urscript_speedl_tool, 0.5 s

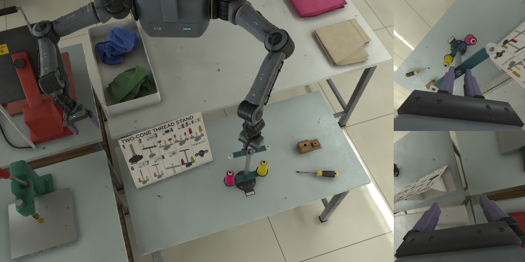R -576 1556 936, 27 94 -19, -95 23 -21, 94. L 160 1558 808, -1 100 1, -82 -1 57, 25. Base. Camera 1899, -4 86 50, 100 4 0

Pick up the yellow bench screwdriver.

speedl(in_tool([0.000, 0.000, 0.000, 0.00, 0.00, 0.00]), a=5) # right
rq_move(0) # right
speedl(in_tool([0.000, 0.000, -0.021, 0.00, 0.00, 0.00]), a=5) # left
rq_move(187) # left
set_base([0.000, 0.000, 0.000])
